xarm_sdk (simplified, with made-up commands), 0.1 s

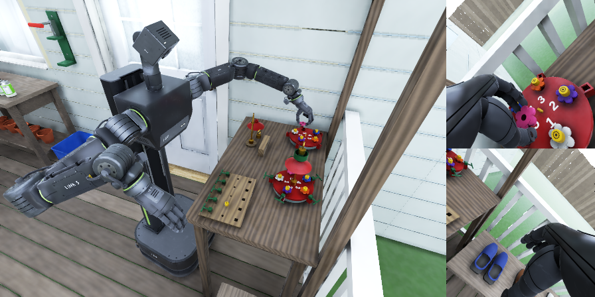R 402 -379 249, 0 0 -100, 99 17 0, 81, tips 13 -10 103, 18 89 104, 3 90 105, -11 90 102, -24 88 86. L 573 497 112, 3 -1 -100, -100 1 -3, 31, tips 13 -17 104, 20 -61 105, 5 -61 104, -9 -36 47, -18 -35 43. Base. Camera 711 -630 774, -38 68 -62, 88 48 0
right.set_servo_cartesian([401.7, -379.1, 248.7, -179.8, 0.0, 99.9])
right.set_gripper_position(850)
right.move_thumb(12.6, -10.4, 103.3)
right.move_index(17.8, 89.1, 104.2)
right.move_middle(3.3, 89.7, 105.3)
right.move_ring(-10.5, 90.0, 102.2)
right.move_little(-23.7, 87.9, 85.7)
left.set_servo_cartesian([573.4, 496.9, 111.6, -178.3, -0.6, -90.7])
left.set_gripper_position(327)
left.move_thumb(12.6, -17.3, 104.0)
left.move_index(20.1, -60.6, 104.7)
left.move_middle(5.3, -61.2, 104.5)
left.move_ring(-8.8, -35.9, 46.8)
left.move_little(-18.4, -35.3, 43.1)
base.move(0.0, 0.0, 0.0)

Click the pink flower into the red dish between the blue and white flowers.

right.set_servo_cartesian([401.9, -379.0, 248.5, -179.7, -0.1, 99.9])
right.move_thumb(12.5, -10.3, 103.3)
right.move_index(17.8, 89.0, 104.3)
right.move_ring(-10.6, 89.9, 102.2)
left.set_servo_cartesian([579.3, 538.9, 96.5, -178.1, -0.2, -90.7])
left.set_gripper_position(174)
left.move_thumb(13.1, -26.8, 102.6)
left.move_index(19.6, -56.7, 103.9)
left.move_middle(5.3, -58.0, 103.7)
left.move_ring(-9.0, -36.1, 46.5)
left.move_little(-18.0, -34.9, 43.5)
base.move(-0.1, 0.1, 0.0)
